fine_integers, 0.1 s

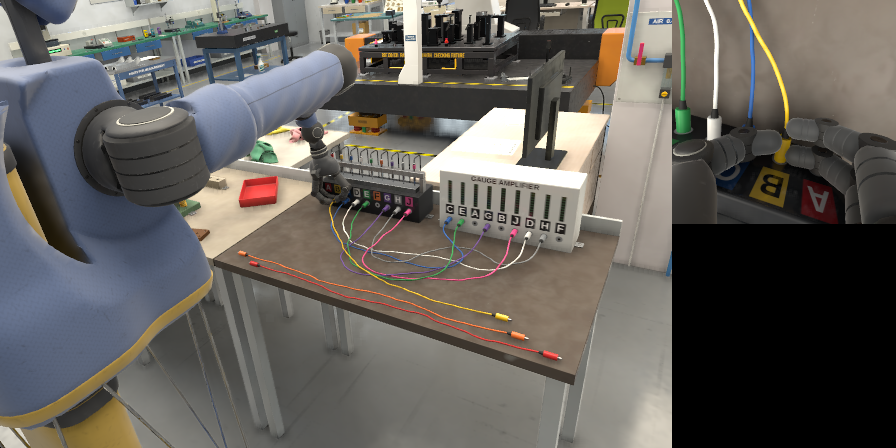R 902 74 35, 7 -18 -98, -15 97 -19, 3, tips 0 -14 158, 15 11 159, -15 12 160. Base. Camera -345 -898 779, 70 55 -47, 57 -81 -10
90223,7394,3543,-2425,30627,-2828,293,0,-1359,15773,1517,1145,15869,-1517,1224,15952,0,0,0

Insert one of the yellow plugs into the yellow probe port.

90275,7359,3545,-2438,30644,-2807,0,0,-259,15024,1517,345,15419,-1517,274,15402,12,1,2
